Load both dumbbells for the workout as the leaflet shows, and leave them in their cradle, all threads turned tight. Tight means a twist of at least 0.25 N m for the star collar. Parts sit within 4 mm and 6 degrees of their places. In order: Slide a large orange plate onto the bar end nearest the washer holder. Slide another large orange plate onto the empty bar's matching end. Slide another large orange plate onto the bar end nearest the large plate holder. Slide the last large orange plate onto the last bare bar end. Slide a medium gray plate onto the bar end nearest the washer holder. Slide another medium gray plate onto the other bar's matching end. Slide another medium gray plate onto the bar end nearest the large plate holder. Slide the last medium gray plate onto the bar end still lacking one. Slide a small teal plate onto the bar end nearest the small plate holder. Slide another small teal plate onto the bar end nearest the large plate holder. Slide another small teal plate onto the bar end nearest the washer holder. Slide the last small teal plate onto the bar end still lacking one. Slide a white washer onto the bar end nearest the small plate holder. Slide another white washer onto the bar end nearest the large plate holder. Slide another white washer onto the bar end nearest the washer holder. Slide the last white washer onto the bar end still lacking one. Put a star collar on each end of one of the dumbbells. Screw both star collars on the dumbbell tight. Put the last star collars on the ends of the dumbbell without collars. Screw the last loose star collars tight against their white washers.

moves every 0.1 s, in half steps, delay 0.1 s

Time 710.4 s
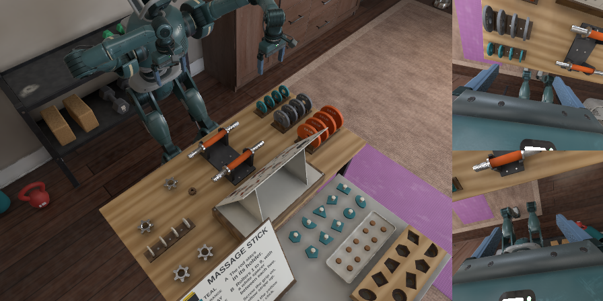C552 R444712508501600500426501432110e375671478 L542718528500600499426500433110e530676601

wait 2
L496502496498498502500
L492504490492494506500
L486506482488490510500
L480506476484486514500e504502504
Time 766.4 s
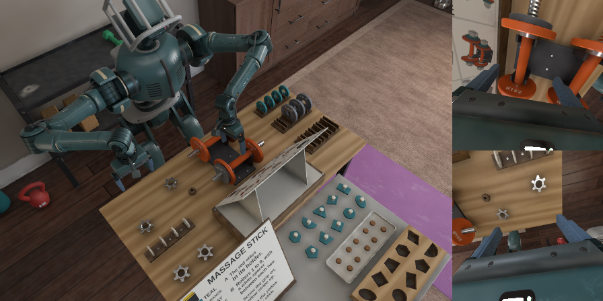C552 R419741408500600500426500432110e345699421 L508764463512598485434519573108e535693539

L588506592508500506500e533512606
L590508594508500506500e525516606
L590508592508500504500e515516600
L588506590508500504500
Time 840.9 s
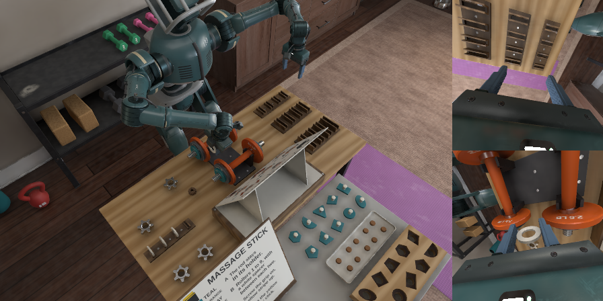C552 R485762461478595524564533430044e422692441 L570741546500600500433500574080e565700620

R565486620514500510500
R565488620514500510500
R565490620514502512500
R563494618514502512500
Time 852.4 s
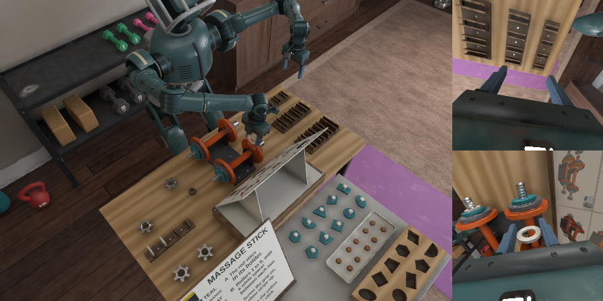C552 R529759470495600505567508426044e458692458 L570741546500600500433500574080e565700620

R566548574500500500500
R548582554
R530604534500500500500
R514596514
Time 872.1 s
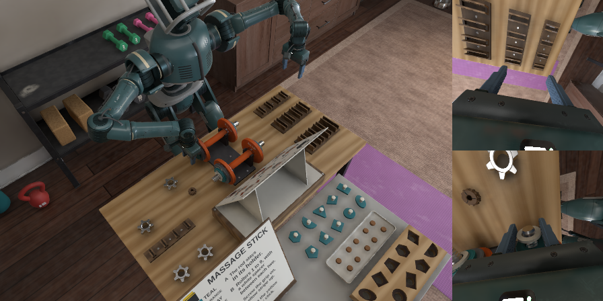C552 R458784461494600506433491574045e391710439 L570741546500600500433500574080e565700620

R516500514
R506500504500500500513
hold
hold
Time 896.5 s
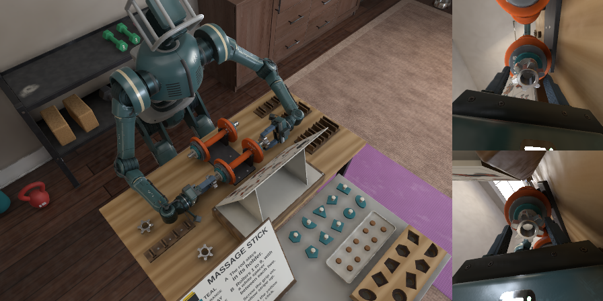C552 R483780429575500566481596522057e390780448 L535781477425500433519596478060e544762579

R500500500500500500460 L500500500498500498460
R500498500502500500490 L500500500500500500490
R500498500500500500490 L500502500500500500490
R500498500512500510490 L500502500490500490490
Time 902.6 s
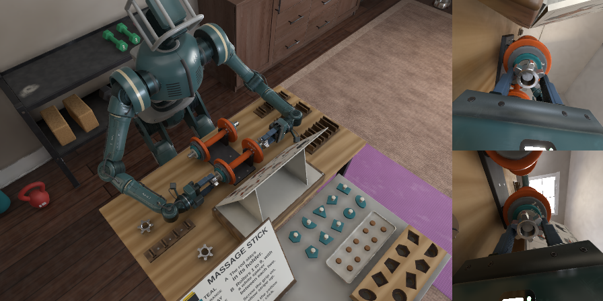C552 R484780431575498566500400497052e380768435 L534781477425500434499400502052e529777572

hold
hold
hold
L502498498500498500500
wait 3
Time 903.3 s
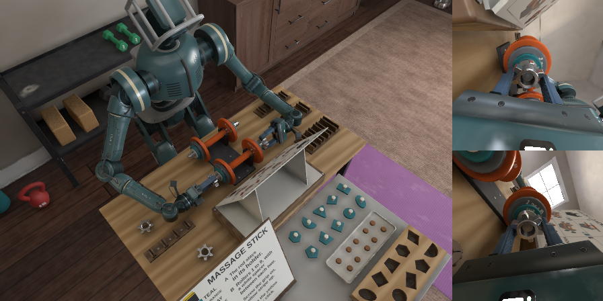C552 R484780431575498566518404477052e380766434 L534781477425500434480405522052e527779571

hold
R500498498498500502516 L502498498500498500516
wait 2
L500502500
R500504502496498500500 L500502500504500504500
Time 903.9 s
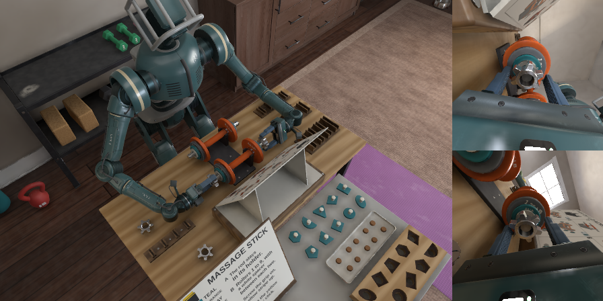C552 R484779430575499566518404478068e380766434 L534780476426500433480405523068e527778571

R500502502470498474500 L500500502530500528500
R500502500436500442500 L500500500564500558500
R500502500416500424500 L500500500584500576500e524482516
R500502502410498418500 L500500500590500582500
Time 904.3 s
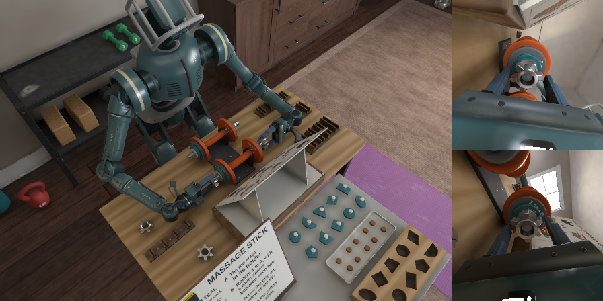C552 R484780430575500566491401509068e381769436 L534781476426500433508401491068e530776573

R500500502410498420500 L500500500590500582500
R500500500412500420500 L500500500590500582500
R500500500412500418500 L500500500588500582500
R500500500410498418500 L500500500590500582500e524476512
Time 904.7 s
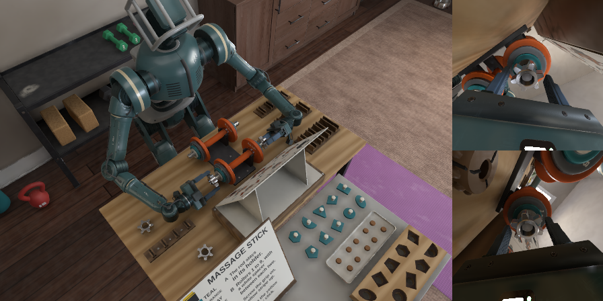C552 R484780430575500566443448564068e383774441 L534781476425500433557448436068e534773576

R500500500410498420500 L500500500588500580500
R500500500412498420500 L500500502588500580500
R500500502412498420500 L500500500588500580500
R502500500412500418500 L500500500590500580500
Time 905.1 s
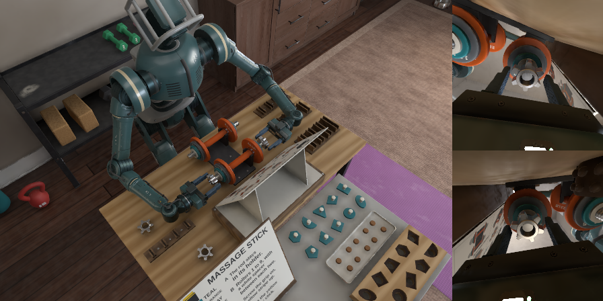C552 R484780430575500566438534570068e387778445 L534781476425500433563534430068e539768578

R500500500410498418500 L500500500590500582500
R500500500414498422500 L500500500586500578500e524474506
R500500500442500446500 L502500500558500554500
R500500500476500480460 L502500500524500522460
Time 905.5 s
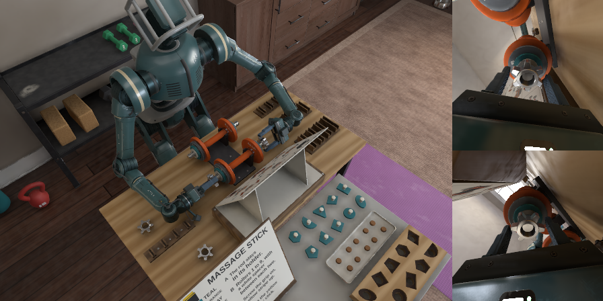C552 R484780430575500566472591532068e390780448 L534781476425500433528591468068e543764579

R500498500494500496460 L498500500504500504460
R500498500500500500460 L498500500500500498460
R500500500502500500460 L500500500
R502500500500500500490
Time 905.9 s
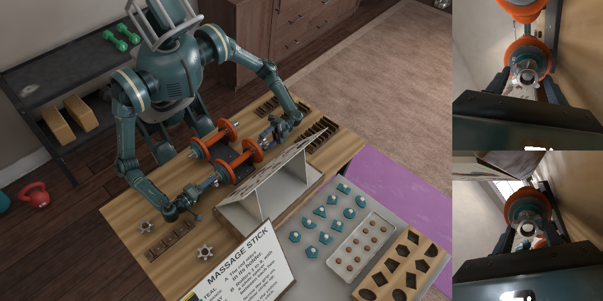C552 R484780430575500566481596522053e390781449 L534781476425500433519596478068e544763579

R502500500500500500490 L500500500500500500460
R502500500500500500490 L500500500500500500460
L500500500500500500490
R500500500504500502500 L502500500496498498490
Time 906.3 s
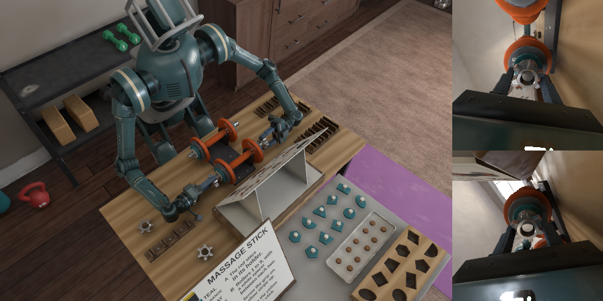C552 R484780430575500566481596522052e390781449 L534781477425500434519596478053e544763579

R502500500530500528500 L502500498470498474490
R502500500566500560500 L502498498434500442490
R502500500584502578500e488490488 L502498498414500422500
R502500500588502580500 L500498498410500420500
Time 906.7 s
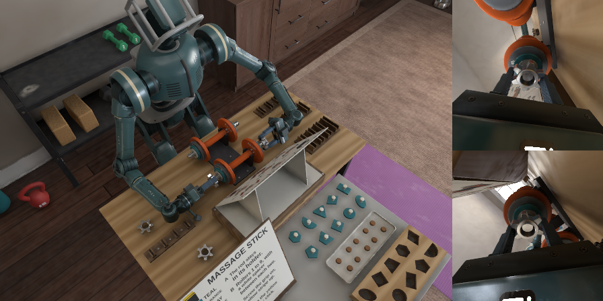C552 R484780431575499567462582544052e389780447 L534781476425500434538582457052e542765579

R502500500588502582500 L500498498408500418500
R502498500590502582500 L502498498408500418500
R502498500590502584500 L502498498410500418500e480518492
R502498500588502582500 L502498498410500418500
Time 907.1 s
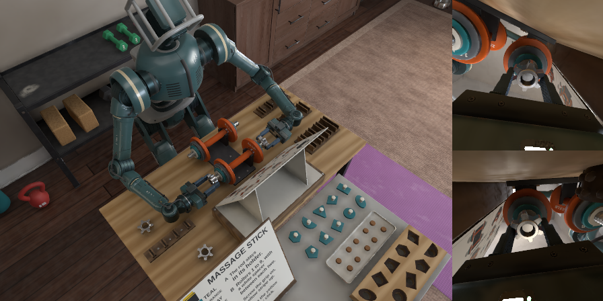C552 R484780431575499567434507574052e386777444 L534781476425500434566507425052e537770577

R502498500588502582500 L502498498408500418500
R502498500588502582500 L502498498410500418500
R502498500588502582500 L502498498410500418500
R502498500588502584500 L502498498408500418500e482516488
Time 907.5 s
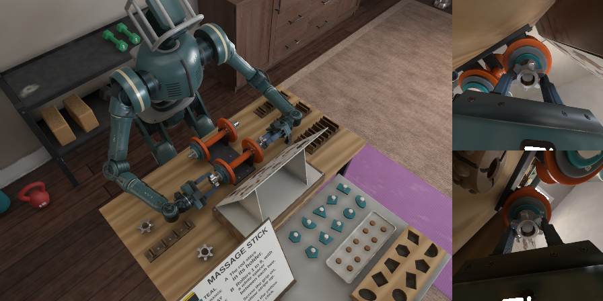C552 R484780431575499567454426550052e383772440 L534781476425500434545426449052e532775575

R502498500586500582500 L502498498410500418500
R502498500586500582500 L502498498412498420500
R500498500558500558500 L502498498438498444500
R500498500522500524516 L502498498474498476516
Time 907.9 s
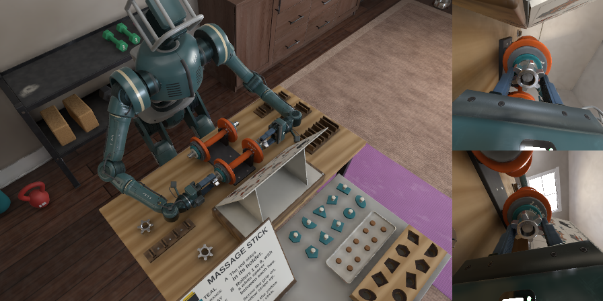C552 R484780431575498566514403481052e380767435 L533781476425500434486402517052e527779571

hold
hold
L500502500500500500500
R500502500496500500500 L500502500502500502500
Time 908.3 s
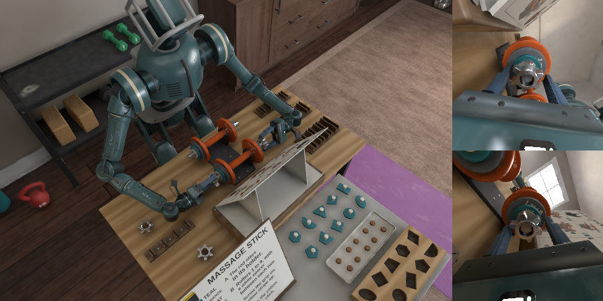C552 R485779431575499566518404477068e380767434 L534780476426500433480404522068e527779571

R500502500470500474500 L500500500530500528500
R500502500436498442500 L500500500566500560500
R500502502416498424500 L500500500584500576500
R500500500412500420500 L500500500588500580500e524480516
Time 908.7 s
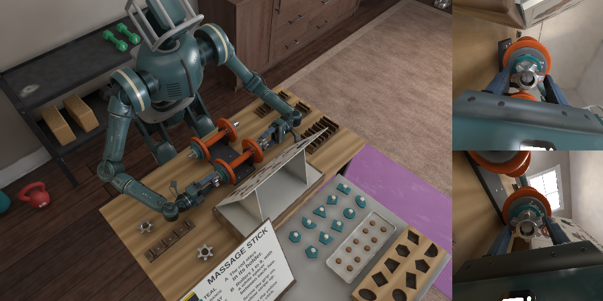C552 R485780431575500567492401509068e381770437 L534781476426500433509401491068e530777573

R500500500410500418500 L500498500590500582500
R500500500412498420500 L500500500588500580500
R500500500410498420500 L500500502588500580500
R500500500410500418500 L500500500590500582500
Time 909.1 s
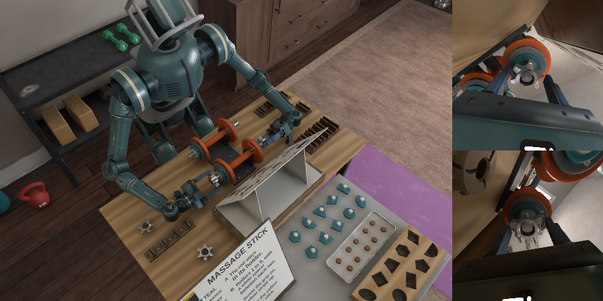C552 R484780431575500567443448564068e384774441 L534781476425500433557448436068e534773576

R502500502412500418500 L500500500588500582500e524476510
R500500500412498420500 L500500500588500582500
R500500500410498420500 L502500500590500580500
R500500500410498418500 L500500500590500580500
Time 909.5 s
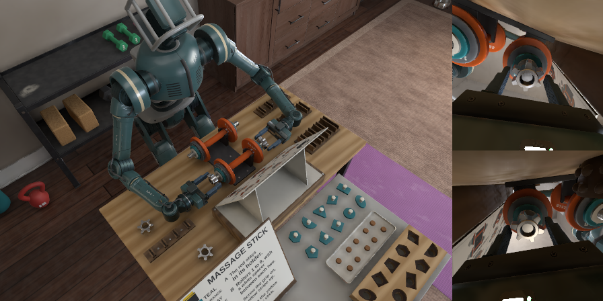C552 R484780431575499566436523573068e386777445 L534781476426499433565523427068e538769577

R502500502410498418500 L500500500590500580500
R500500500412500420500 L498500502588500580500
R500500500440500446500 L500500500560500554500
R500500500476500478460 L500500500524500522460
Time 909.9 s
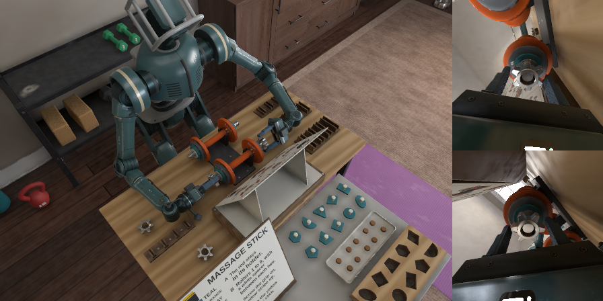C552 R484780431575499566477594527068e390781449 L534781476425500433524593473068e543764579

R500500500496500496460 L500500500504500504460
R500500500500500500460 L500500500500500500460
R500500500500500502460 L500500500500500500460
R500500500500500500490 L500500500500500500490
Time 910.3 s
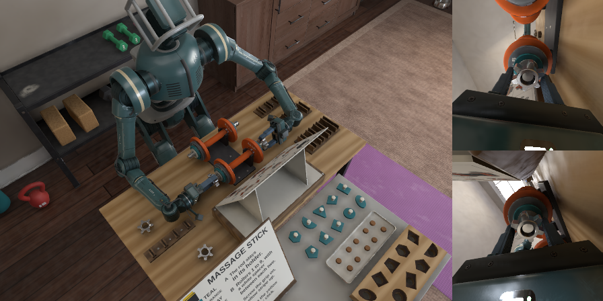C552 R484780431575500566481596522053e390781449 L534781476425500433519596478055e543764579

R500500500500500500490 L502500500500498500490
R500500500502500504490 L502500500496498498490
R500500500530500528500 L502498498470500472490
R502500500564500560500 L502498498434500442500e490512498
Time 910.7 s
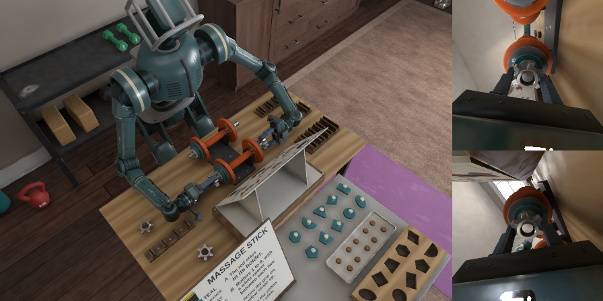C552 R484780431575500566474592530052e390780449 L533781476425500434526592470052e542764578

R502500500584500578500 L502498498414498422500
R502500500588500580500 L500498498410498420500
R500500500588502580500 L500498498410500420500
R502498500590502582500e486486484 L502498498410500418500
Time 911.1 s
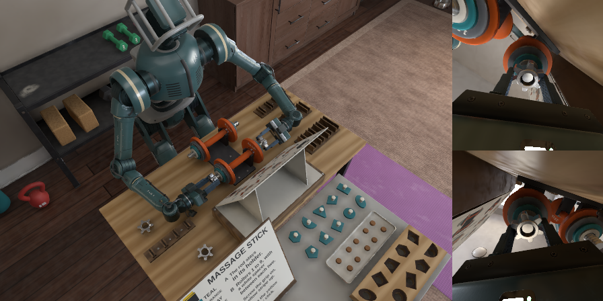C552 R485780431575499566437529572052e387777445 L533781476425500434564529428052e538769577

R502498500588502582500 L502498498410500418500
R502498500590502582500 L502498498408498418500
R502498500590502582500 L502498498410498418500
R502498500588502584500 L502498498410500418500e482516490
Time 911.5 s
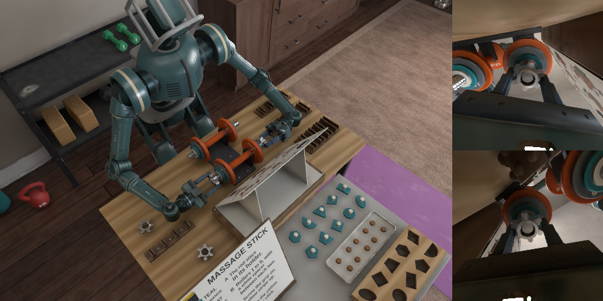C552 R485780431575499567445443561052e384774441 L533781476425500434555443438052e533774575

R500498500588502584500 L502498498408500418500
R500498500588502582500 L502498498410498418500
R502498500588502582500 L502498498410498418500
R500498500584500580500 L502498498414498422500
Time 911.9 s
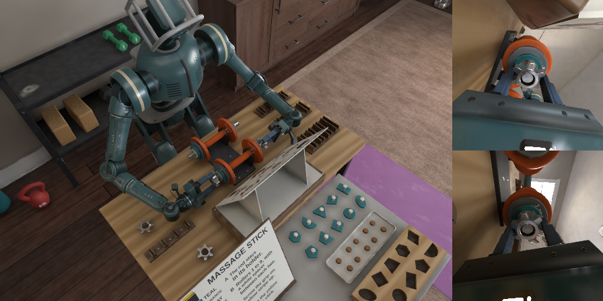C552 R485780432575498566487402512052e382770437 L533781476425500434512402487052e530777573

R500498500558500556500 L502498498440498446500
R500498498522500524500 L502498498476498478500
hold
hold
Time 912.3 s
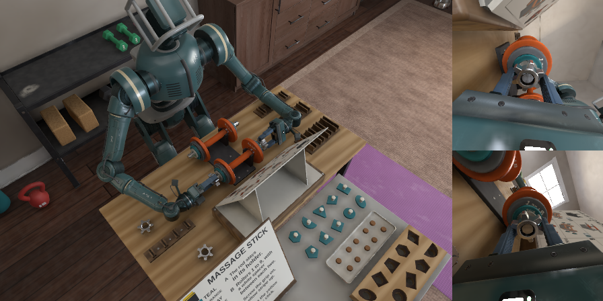C552 R485780432575498566518404477052e380767434 L533781475425500434481404522052e527779571

hold
R500498498498500502516 L502498498500498500516
hold
hold
L500502500
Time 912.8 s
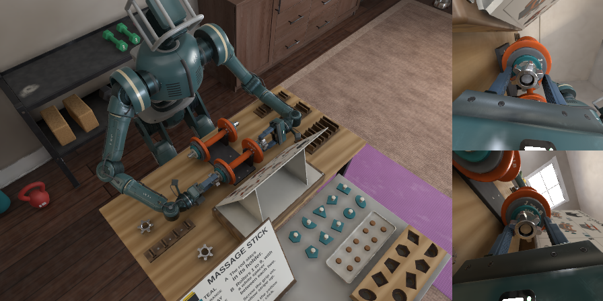C552 R485779431575499566519404477068e380767434 L533780475425500433480405523066e527779571

R500504502486500488500 L500502502514500512500
R500502502452498458500 L500500500548500544500e516488512
R500502502422498430500 L500500500578500570500
R500500500412500420500 L500500502588500580500
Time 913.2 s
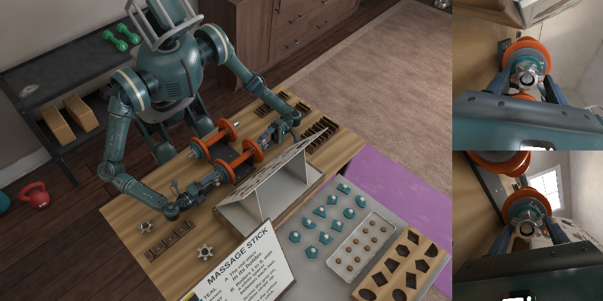C552 R485780431575500566491401509068e381769436 L533781475426500433508401491068e529777573

R500500500410500418500 L500498500590500582500
R500500500410498420500 L500500500588500582500
R500500500412498420500 L500500500588500580500
R500502500412498418500 L500500500590500582500
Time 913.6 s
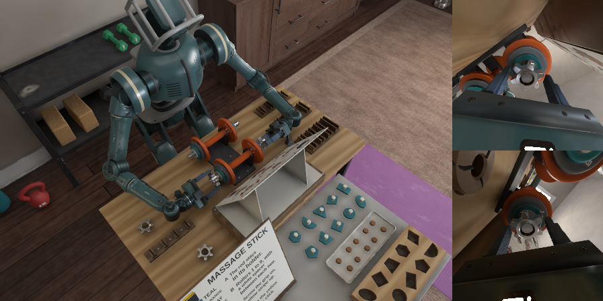C552 R485780431575500566443449564068e384774441 L533781475426500433557448436068e534774575

R500500500412500420500 L500500500588500580500e526476512
R500500500410500418500 L500500500590500582500
R500500502412498420500 L502500500588500580500
R500500502410498418500 L500500500590500582500
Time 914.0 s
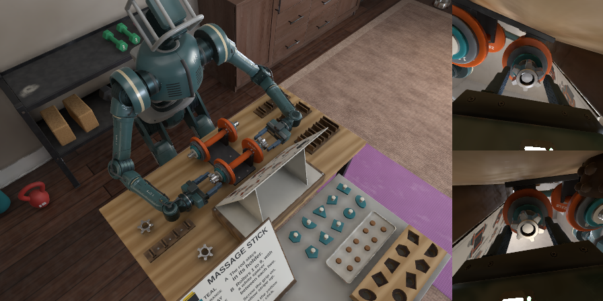C552 R485780432575500566438534570068e387778445 L533781475425500433562534430068e539769577

R502500500410498418500 L500500500590500580500
R500500500410498420500 L500500502590500580500
R500500500426500432500 L500500500574500568500
R500500500458500462500 L500500500542500538500e512484502
